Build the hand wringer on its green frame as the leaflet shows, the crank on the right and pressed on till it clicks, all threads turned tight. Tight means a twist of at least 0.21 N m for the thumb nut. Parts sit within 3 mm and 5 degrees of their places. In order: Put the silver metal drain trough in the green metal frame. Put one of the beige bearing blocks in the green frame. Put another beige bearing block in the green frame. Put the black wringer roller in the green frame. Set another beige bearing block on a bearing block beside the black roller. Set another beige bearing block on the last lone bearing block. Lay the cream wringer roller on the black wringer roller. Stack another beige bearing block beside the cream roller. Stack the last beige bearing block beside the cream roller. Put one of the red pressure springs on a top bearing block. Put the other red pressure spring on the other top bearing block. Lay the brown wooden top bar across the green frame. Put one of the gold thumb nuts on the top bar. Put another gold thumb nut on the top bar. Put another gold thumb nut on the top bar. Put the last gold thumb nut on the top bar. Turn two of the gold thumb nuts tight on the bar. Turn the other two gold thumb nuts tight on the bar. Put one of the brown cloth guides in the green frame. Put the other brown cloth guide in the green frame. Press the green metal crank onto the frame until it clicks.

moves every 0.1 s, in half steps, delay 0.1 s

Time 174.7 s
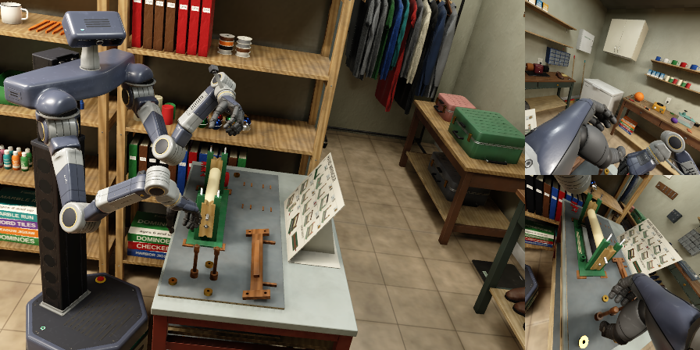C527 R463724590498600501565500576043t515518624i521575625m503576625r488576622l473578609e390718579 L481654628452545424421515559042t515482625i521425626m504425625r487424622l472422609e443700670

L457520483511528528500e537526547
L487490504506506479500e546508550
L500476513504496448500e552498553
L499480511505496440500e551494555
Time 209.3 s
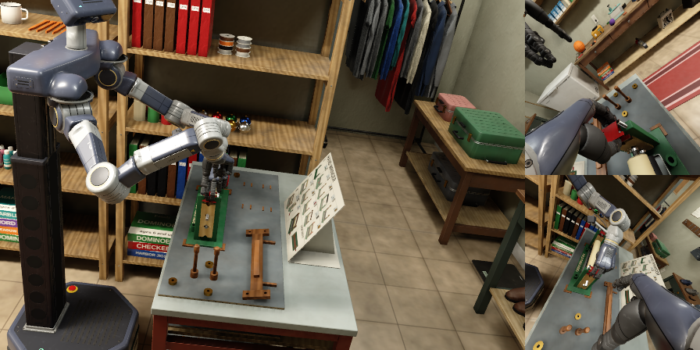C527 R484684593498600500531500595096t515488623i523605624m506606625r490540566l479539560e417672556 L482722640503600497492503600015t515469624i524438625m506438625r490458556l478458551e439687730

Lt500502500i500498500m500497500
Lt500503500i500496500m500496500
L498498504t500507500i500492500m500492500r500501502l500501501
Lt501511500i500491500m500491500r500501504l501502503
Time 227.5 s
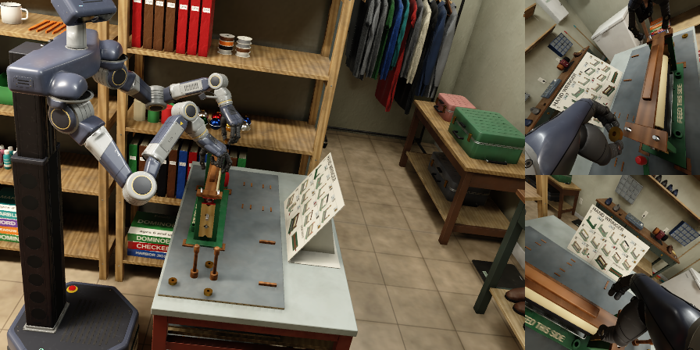C527 R482704657499600508600501500054t515512624i524581625m507581625r490540566l478539559e430696593 L490706728501600501434500575020t516472624i524436625m507437625r490457556l478459551e410689773

L494510486
L496522494497502501500
L498516499
hold
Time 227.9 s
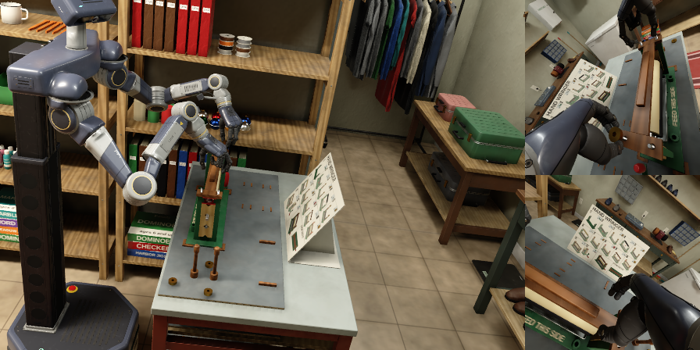C527 R482703657499600508600501500054t515512624i524581625m507581625r490540566l478539559e430696593 L490710727500600500436500577021t516473624i523436625m506437625r490457556l478459551e410691772

hold
hold
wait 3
L496502498503500499500
L496506500
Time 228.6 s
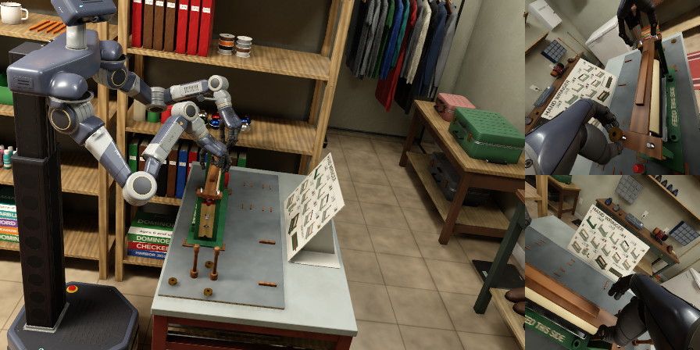C527 R482703657499600508600501500054t515512624i524581625m507581625r490540566l478539559e430696593 L490710727500600500436500577021t516473624i523436625m506437625r490457556l478459551e410691772

L496508500503500499500
L496508498
L498508499501500498500
L498508499
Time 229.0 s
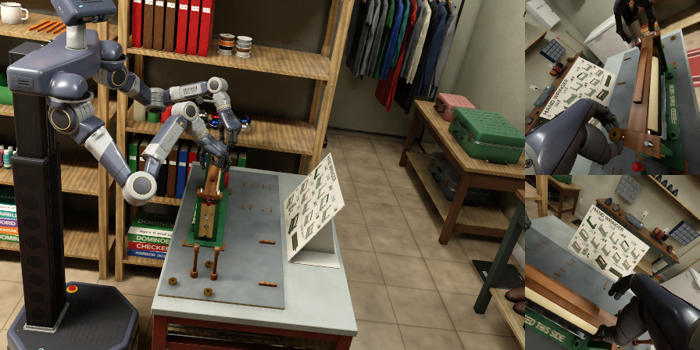C527 R482703657499600508600501500054t515512624i524581625m507581625r490540566l478539559e430696593 L490713727501600502436499577021t516473624i523436625m506437625r490457556l478459551e409693771

L496508498
L496508498
L498506499
hold
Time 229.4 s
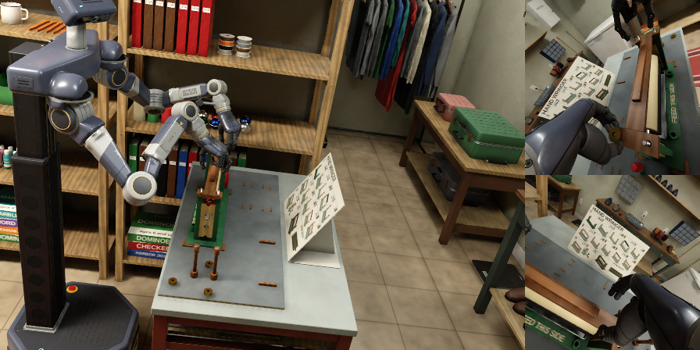C527 R482703657499600508600501500054t515512624i524581625m507581625r490540566l478539559e430696593 L490714727501600502436500577021t515472624i523436625m506437625r490457556l478459551e408694771

hold
Lt500496499i500502499m500502499
Lt501500500i500500501m500501500
Lt500502500i500498500m500498500
Lt500503500i500497500m500497500
Lt500504500i500496500m500496500
Lt500505500i500494500m500493500r500501502l500501501
Lt500503500r500504504l500502505
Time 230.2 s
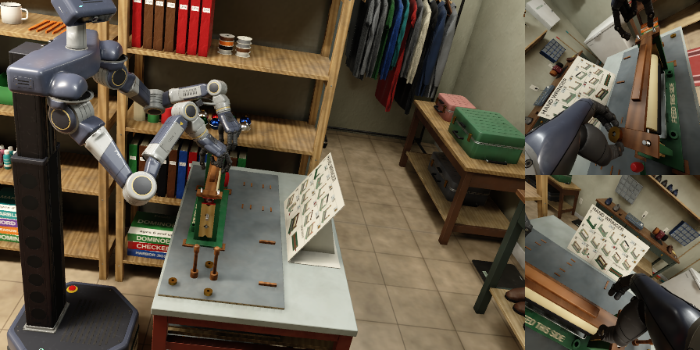C527 R482703657499600508600501500054t515512624i524581625m507581625r490540566l478539559e430696593 L490714727501600502436499577029t516476624i524432626m506433625r490457556l478459551e408694771

Lr500501505l500501504
Lr500501503l500501503
Lr500499504l501501504
R496494494t500505500i500495500m500495500 L496492498m501500500l501501504
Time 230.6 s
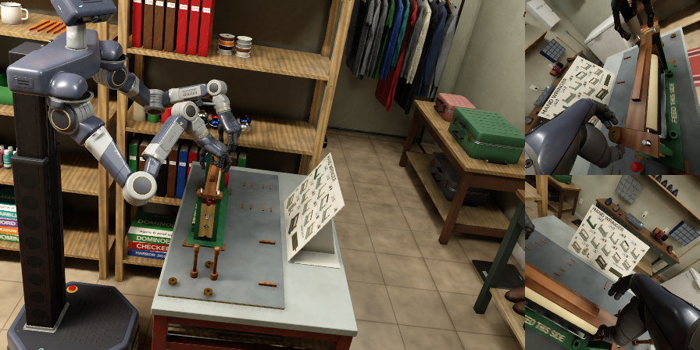C527 R482703657499600508600501500054t515512624i524581625m507581625r490540566l478539559e430696593 L490714727501600502436499577035t515479624i523428625m506428625r490459561l478461556e408694771

R494486486498496499500 L496480498r500499503l501500504
R490492470498490499500t500505500i500495500m500495500 L496466498r500500502
R485508450500484500500t500501500i499500500m500499500 L497460496
R480524425500478500500t500506499i499497500m500497499r500500499 L497462496
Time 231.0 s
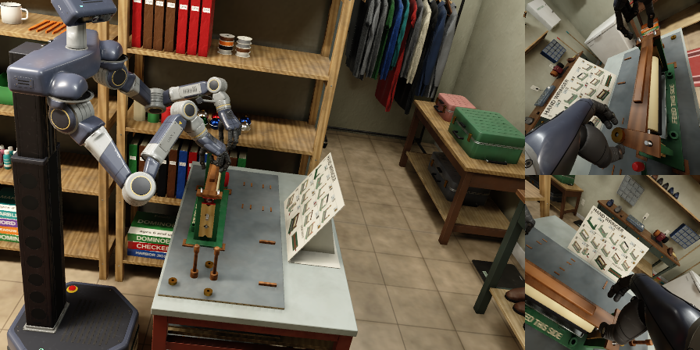C527 R481703650499600507600501507044t515517624i524576625m506576625r490540566l478539559e426698588 L490708727501600502436500577035t515479624i523428625m507428625r490459565l479461560e410691772

R474534404498472499500t500502500i500499500m500498500r499500500e419538435 L497468496r500501501
R470538395496468498500t500506499i500496499m500496499r500500499e404538436 L497478496
R470540391496466498500t500499500i501500500m500501500r500500501e397536451
R471542389496464500500m500501500
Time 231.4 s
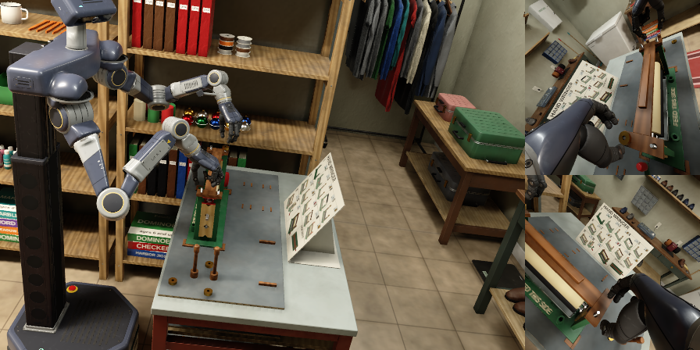C527 R475711628499600505595500530037t515522624i524573625m506573624r490540566l478539559e405707574 L490704727501600502436500577035t515479624i523428625m507428625r490460566l479461560e412689772

R470540386496464500500i500501501m500501501
R470540386496464498500
R470542386496464498500
R470548391496466498500
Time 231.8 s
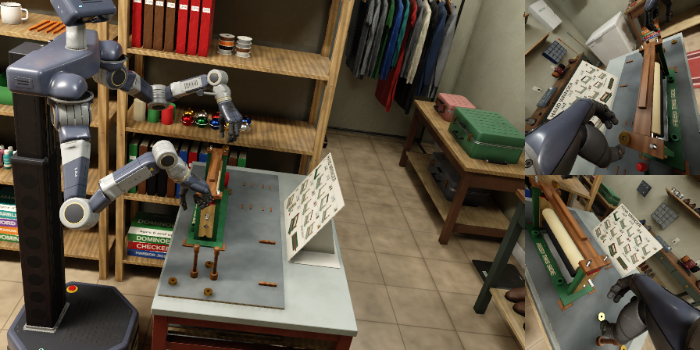C527 R469721603499600502583500555040t515519624i524574626m506574625r490540566l478539559e386712571 L490704727501600502436500577035t515479624i523428625m507428625r490460566l479461560e412689772

R471554394496466498500e455496486
R474568404498470499500
R479586422498474499500
R485592445498482499500
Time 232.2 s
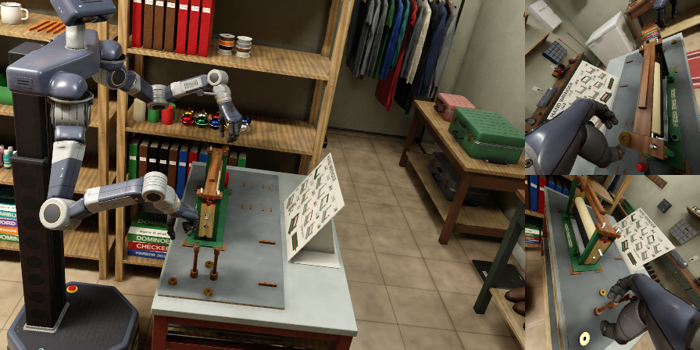C527 R464734583500600501571499571040t515519624i524574626m506574625r490540566l478539559e377713571 L490704727501600502436499577035t515479624i523428625m507428625r490460566l479461560e412689772

R491586469498490499500
R494572486498494499500
R496552496
R498530499
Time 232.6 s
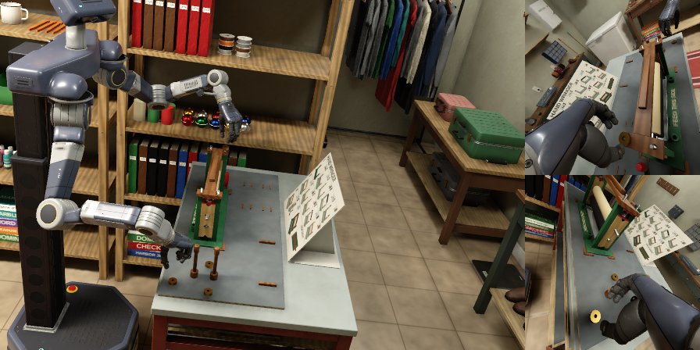C527 R462752577500600501565499576040t515519624i524574626m506574625r490540566l478539559e375715575 L490704727501600502436499577035t515479624i523428625m507428625r490460566l479461560e412689772

hold
R497500501498500499500
hold
hold
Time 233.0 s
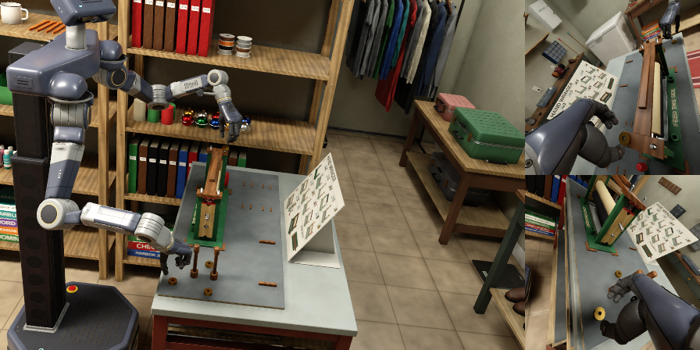C527 R462754577500600500565500576040t515519624i524574626m506574625r490540566l478539559e375716575 L490704727501600502436499577035t515479624i523428625m507428625r490460566l479461560e412689772

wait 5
R499500502
hold
hold
hold
R500514500e501496494
R502530501
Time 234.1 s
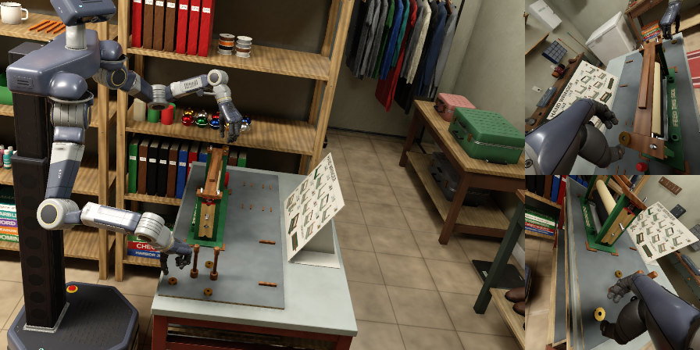C527 R462755577500600500565500576040t515519624i524574626m506574625r490540566l478539559e375715575 L490704727501600502436499577035t515479624i523428625m507428625r490460566l479461560e412689772

R500540500
R500542500
R498536499500500500500
R497526501t500504501i500495500m500496500
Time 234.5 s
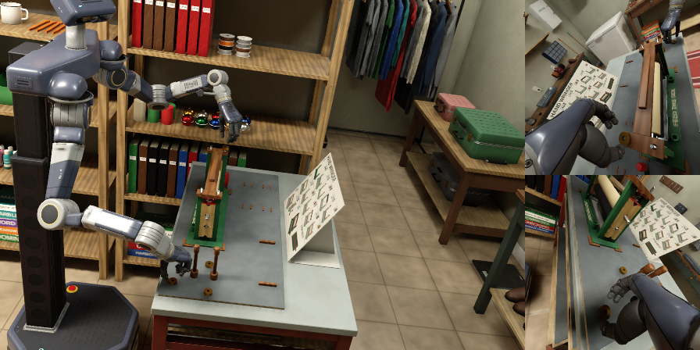C527 R463764577500600500565500576040t515519624i524574626m506574625r490540566l478539559e375716577 L490704727501600502436499577035t515479624i523428625m507428625r490460566l479461560e412689772

R497514501t500511501i500487500m500488500
Rt500511500m500488500
Rt500505500i500493500m500494500
Rt500502499i500498499m500499499
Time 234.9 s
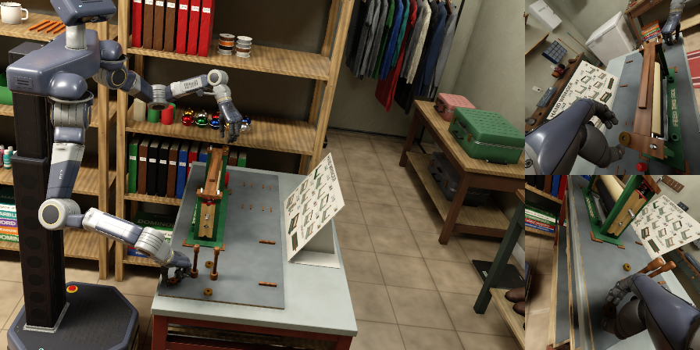C527 R463767577500600500565500576022t515527625i524564626m507564626r490540566l478539559e375717577 L490704727501600502436499577035t515479624i523428625m507428625r490460566l479461560e412689772

Rt501508498i499496498m500498498r500500498l500500499
Rt501513497i499494498m500495498r500500497l501500497
Rt501514496i499493498
R498494499m499494498r500500497
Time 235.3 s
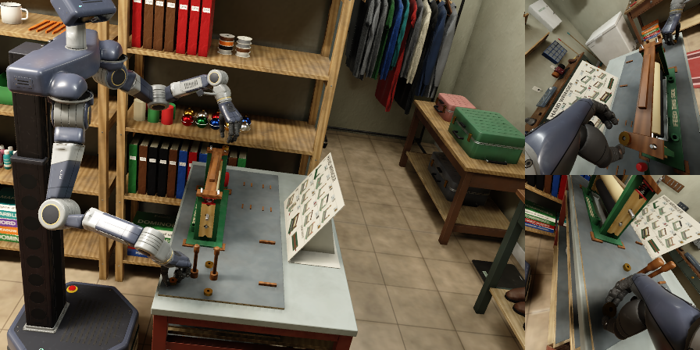C527 R463767577500600500565500576021t515528624i524564625m507564625r490540564l479539557e375717577 L490704727501600502436499577035t515479624i523428625m507428625r490460566l479461560e412689772

R500476500i499492498r500500497l501500498
R500456500l500500498
R497442501r500500497l500500498
R497432501l500500498
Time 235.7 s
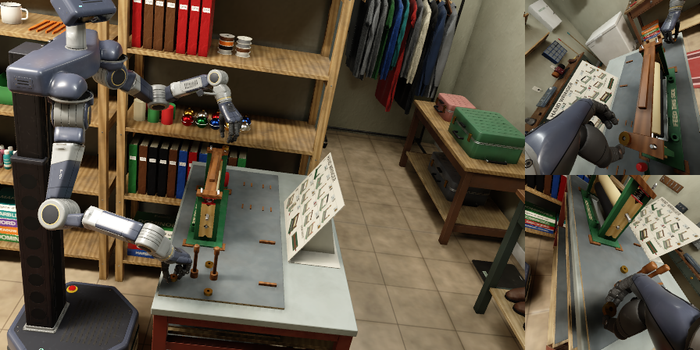C527 R463760577500600500565500576020t515529624i524563626m506564625r490540561l479539555e375716576 L490704727501600502436499577035t515479624i523428625m507428625r490460566l479461560e412689772

R499418502r500501497l500501498e509480469
R502408505
R508414524
R519424547r500501498l500501498
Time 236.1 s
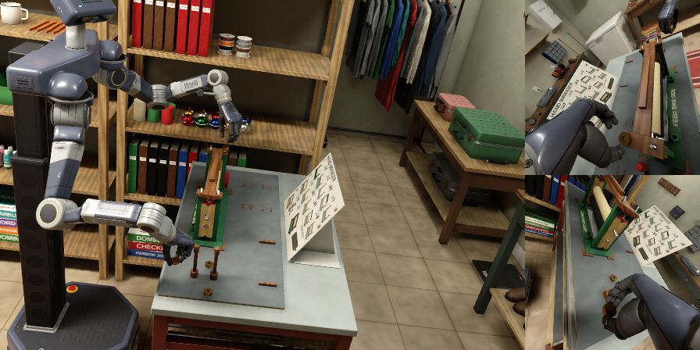C527 R463742578500600500565500576020t515529624i524563626m506563625r490541558l479540553e378712570 L490704727501600502436499577035t515479624i523428625m507428625r490460566l479461560e412689772

R528434573
R536442592
R541444601t502513497i498491497r499501499e564476488
R543444602e573470488
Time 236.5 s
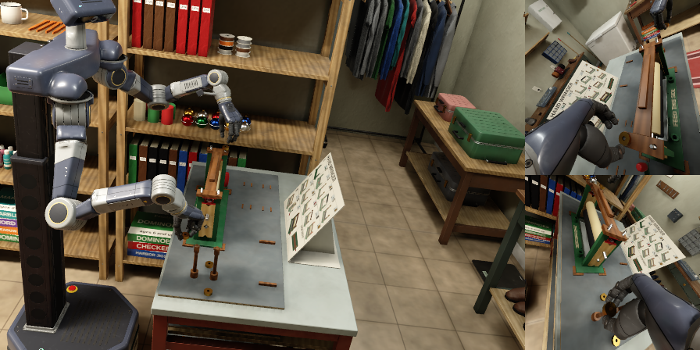C527 R471728596500600500565500576020t515529624i524563626m506563625r490541556l478541551e389708567 L490704727501600502436499577035t515479624i523428625m507428625r490460566l479461560e412689772

R541444601e580468497
R541442601e584464506
R541442601e587460514
R539446596e588458522
